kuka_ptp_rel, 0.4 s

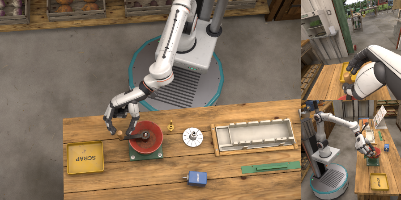R joints -1 4 100 -65 46 117, 751 -87 202, 71 13 -69, 17 -98 0, 38, tips 21 37 176, 33 97 177, 9 97 177, -14 57 93, -30 56 83. Torso joints 343. Base. Camera 1255 158 1764, -39 -10 -91, -30 95 3

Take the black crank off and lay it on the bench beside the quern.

PTP_REL {A1 -0.09, A2 1.33, A3 0.25, A4 -1.38, A5 -1.00, A6 2.44}
GRIP(42.2)
SET_thumb({thumb_x 0.0, thumb_y -3.5, thumb_z 0.4})
SET_index({index_x 0.5, index_y 1.6, index_z 0.3})
SET_middle({middle_x 0.0, middle_y 1.7, middle_z 0.9})
SET_ring({ring_x 0.0, ring_y 0.1, ring_z 1.2})
SET_little({little_x -0.3, little_y 0.0, little_z 1.7})
